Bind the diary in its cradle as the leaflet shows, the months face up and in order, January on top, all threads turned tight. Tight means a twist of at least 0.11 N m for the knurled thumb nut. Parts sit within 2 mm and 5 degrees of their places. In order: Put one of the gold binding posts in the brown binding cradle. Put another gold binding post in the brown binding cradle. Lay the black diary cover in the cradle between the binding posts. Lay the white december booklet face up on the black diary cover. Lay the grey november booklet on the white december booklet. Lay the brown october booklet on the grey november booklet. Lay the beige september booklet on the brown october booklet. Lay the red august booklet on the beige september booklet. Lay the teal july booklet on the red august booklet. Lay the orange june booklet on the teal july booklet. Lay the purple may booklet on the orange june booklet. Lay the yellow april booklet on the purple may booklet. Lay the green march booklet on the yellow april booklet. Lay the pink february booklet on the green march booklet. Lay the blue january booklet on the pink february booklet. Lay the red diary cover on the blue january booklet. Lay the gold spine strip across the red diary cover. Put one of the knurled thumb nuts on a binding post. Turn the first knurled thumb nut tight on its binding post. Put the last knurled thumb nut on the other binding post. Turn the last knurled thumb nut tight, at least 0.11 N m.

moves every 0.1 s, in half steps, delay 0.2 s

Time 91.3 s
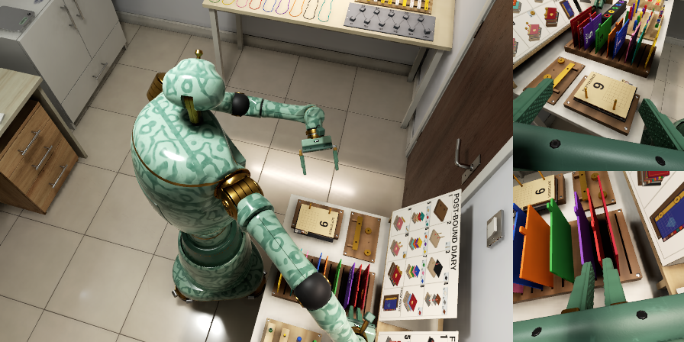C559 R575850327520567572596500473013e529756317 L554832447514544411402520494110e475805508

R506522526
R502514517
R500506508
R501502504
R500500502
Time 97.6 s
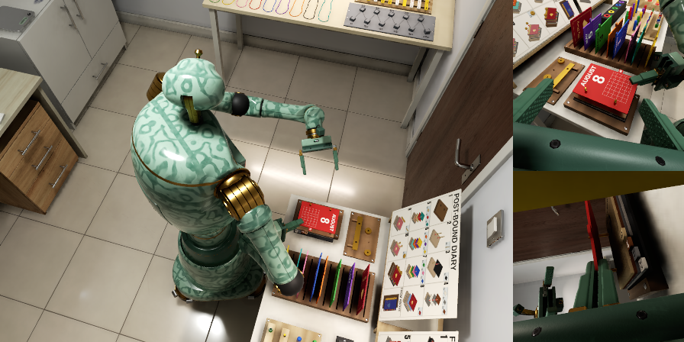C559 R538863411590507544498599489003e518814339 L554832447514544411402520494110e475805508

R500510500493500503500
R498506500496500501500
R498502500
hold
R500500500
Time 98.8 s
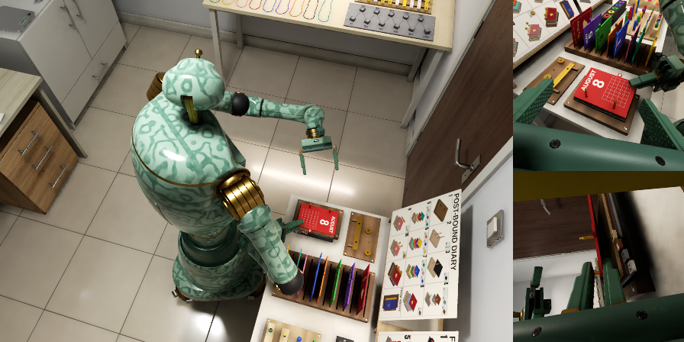C559 R538866412590511543496598482013e518815340 L554832447514544411402520494110e475805508

R491500494
R483496486
R476492480498498500500
R474474481495494497500
R473452485491490494500e504474472
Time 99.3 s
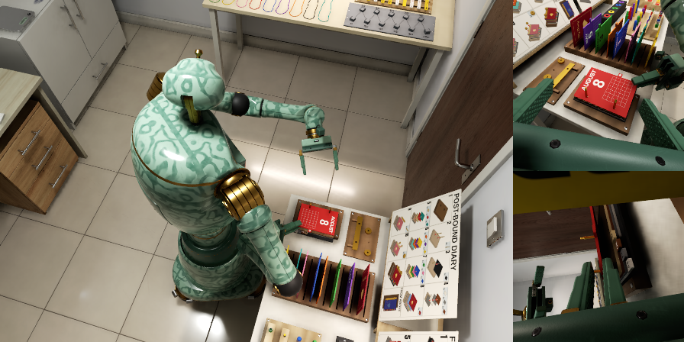C559 R535865409589512544496598482013e517814338 L554832447514544411402520494110e475805508

R476424496486486491500e514462466
R482400508480482487500e520448459
R484392507475476486500
R487398493473472483500
R490416473472468481500
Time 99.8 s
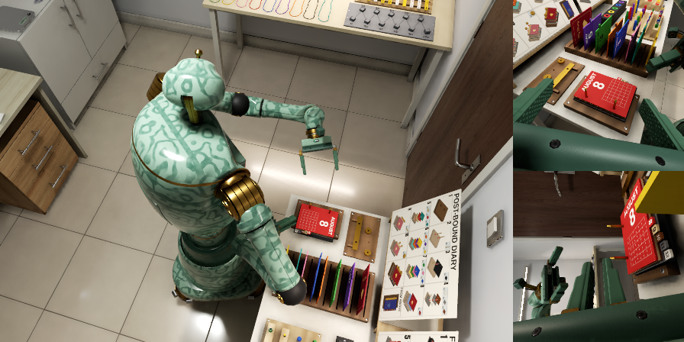C559 R529847408584512553506595469013e519806330 L554832447514544411402520494110e475805508

R493440449468466478500
R495462427464464477500
R496476413464464477500
R498484405464462479500
R496486403462462479500
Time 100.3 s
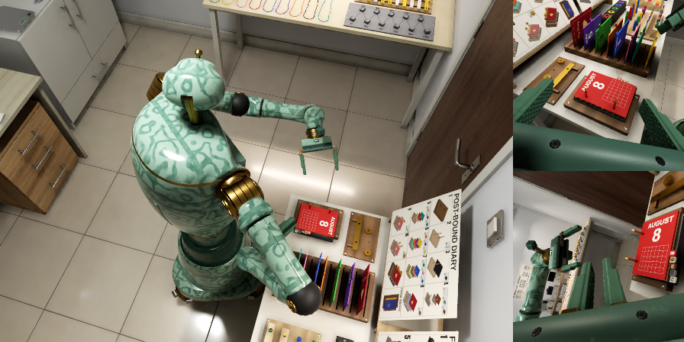C559 R527830395568518571534578448013e526776317 L554832447514544411402520494110e475805508

R496492403462462477500
R495502408464464479500
R492514410462464479500
R491526414462464479500
R491538418462462479500
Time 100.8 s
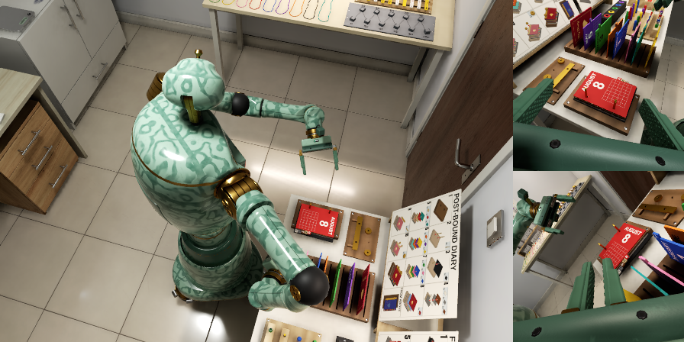C559 R525829369545535582567548443013e526744317 L554832447514544411402520494110e475805508

R490544420462462479500
R492546422464466479500
R493546426464466479500
R495546441467470482500
R498544465476478488500
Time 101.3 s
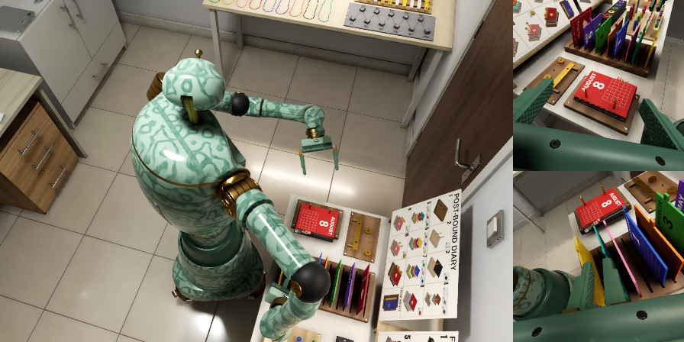C559 R523840347527557578590514459013e526740318 L554832447514544411402520494110e475805508

R502542490485486492500
R507538516491494496500
R509534531496498499500
R509532533
R506526526
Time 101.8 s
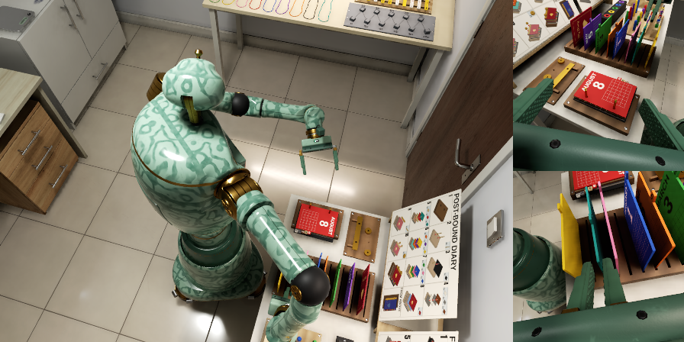C559 R524851343520567572596500473013e527744317 L554832447514544411402520494110e475805508

R504516519
R502508511
R501502504
hold
hold
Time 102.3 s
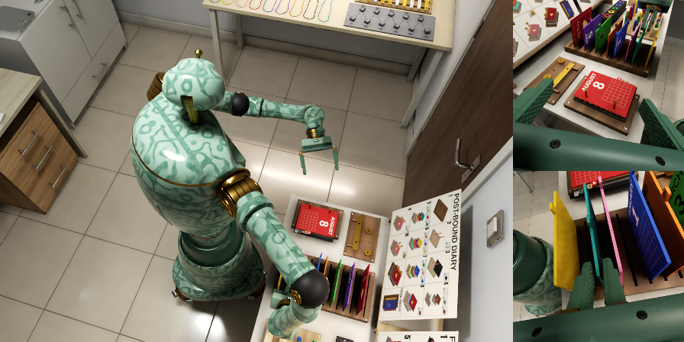C559 R525857348520567572596500473013e527749316 L554832447514544411402520494110e475805508

R500500500500500500487
hold
hold
hold
R498496501
R498484501
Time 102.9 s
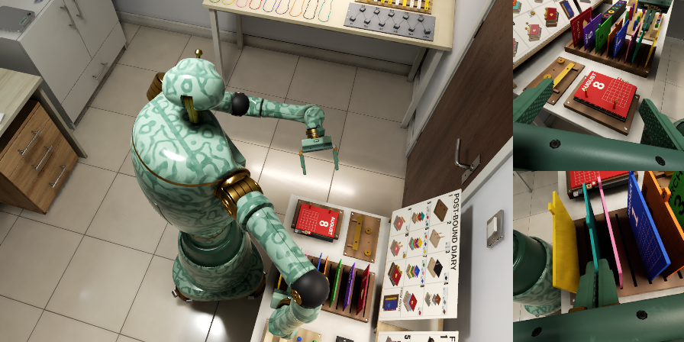C559 R526857348520567571596500473003e527749316 L554832447514544411402520494110e475805508

R500466500
R500438500
R500412502
R500394502e485398527
R500384502e481392539
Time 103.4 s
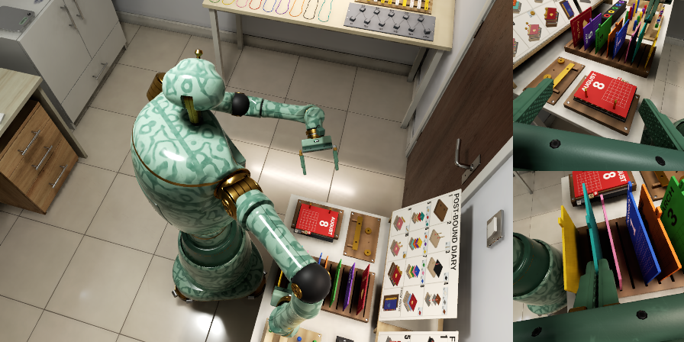C559 R526847348520567571596500473003e527741318 L554832447514544411402520495110e475805508

R500392508506504501500e486410542
R502412517513510505500
R506442526522518509500
R508468537531524516500
R508488545539530519500
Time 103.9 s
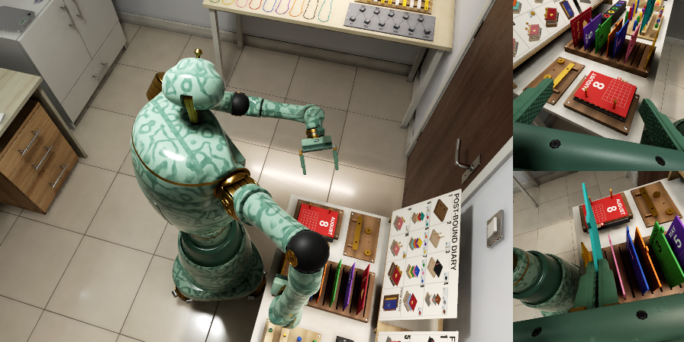C559 R526820351522564573595504468003e524716328 L554832448514544411402520494110e475804508

R509500551540534522500
R510506556540534522500
R511508558540534522500
R514510565540536522500
R514512571540536522500
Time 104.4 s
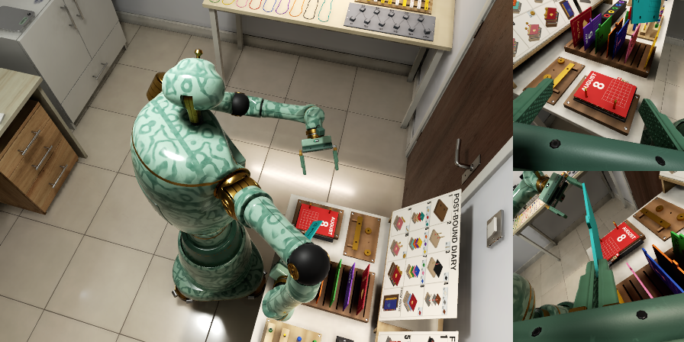C559 R529819366537539584576540448003e525727322 L554832447514544411402520494110e475804508

R513514575540534522500
R513516577538534521500
R512520579538534521500
R512522579540534522500
R513524577540534524500
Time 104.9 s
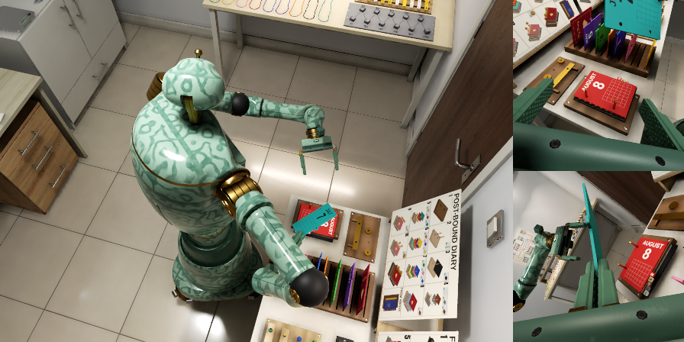C559 R533823384557519580549570448003e526746316 L554832447514544411402520494110e475804508

R513528575540534524500
R512536571538534521500
R512544564536534521500
R509556551534530520500
R504568536531526517500
